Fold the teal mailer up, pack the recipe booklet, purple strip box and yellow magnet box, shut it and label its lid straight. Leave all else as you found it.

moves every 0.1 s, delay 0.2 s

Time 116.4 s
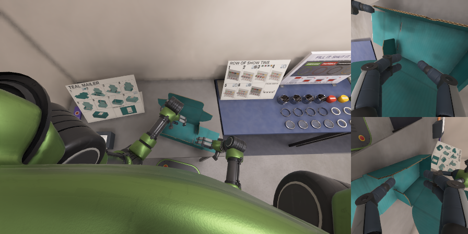C567 R541720298422556527447417519059t500461646i512537647m488537647e550649208 L509717330543590493411544515033t500526645i512475647m488476646e451653261

L500525493500506500500
L501538490500508500500
L502542490501509500500
L502541490501509500500
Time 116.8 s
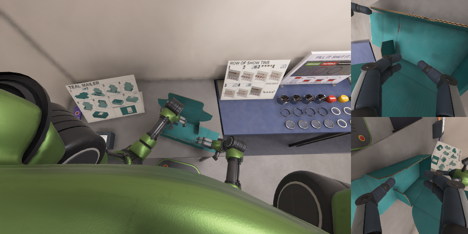C567 R541720298422556527447417519059t500461646i512537647m488537647e550649208 L509721329543590491412544517033t500526645i512475647m488476646e451653261

L501536491501508500500
L500528494500505500500
L500520496
L500515498
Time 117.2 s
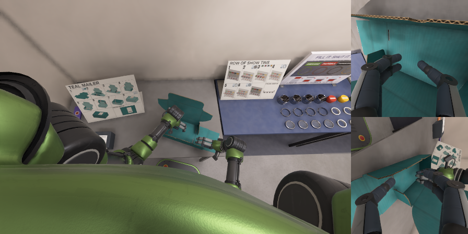C567 R541720298422556527447417519059t500461646i512537647m488537647e550649208 L510736326542590487414544527033t500526645i512475647m488476646e452653262

L500514499
L499514499
L499514499
L500512498
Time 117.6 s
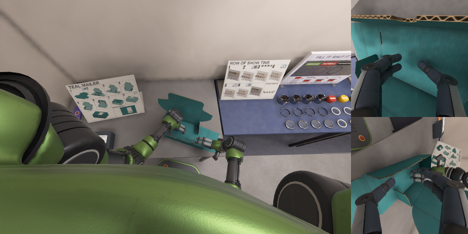C567 R541720298422556527447417519059t500461646i512537647m488537647e550649208 L510742325542590486415544529032t500525645i512475647m488476646e454653264

Lt500508503
Lt500511505
Lt500514505
Lt500516506
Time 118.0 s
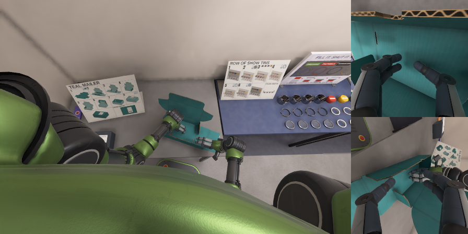C567 R541721299422556527447417519059t500461646i512537647m488537647e551649209 L510744326541590487414543529024t500517642i512475647m488476646e455653265

R500498499500501500500 Lt500518506
R497493493500503500500 Lt500519506
R494490485500506500500 Lt500521506
R490495477500510500500 Lt500522506
R489506473500513500500 Lt500524506
